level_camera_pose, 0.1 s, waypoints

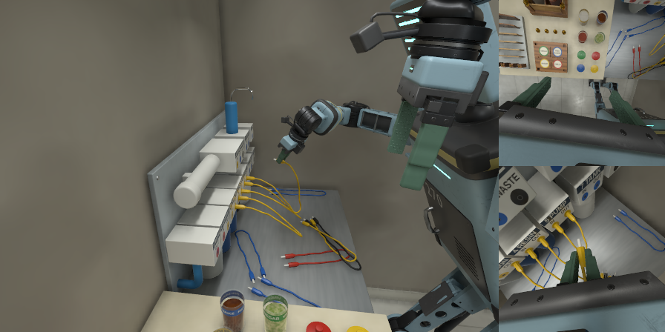R 115 397 1030, -40 84 36, 66 -1 75, 13. L 193 132 331, -13 99 4, 32 0 95, 110. Base. Camera 693, -1 38 93, 100 3 0
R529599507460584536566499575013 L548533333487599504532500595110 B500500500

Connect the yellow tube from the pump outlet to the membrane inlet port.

R512593486448584513524499597000
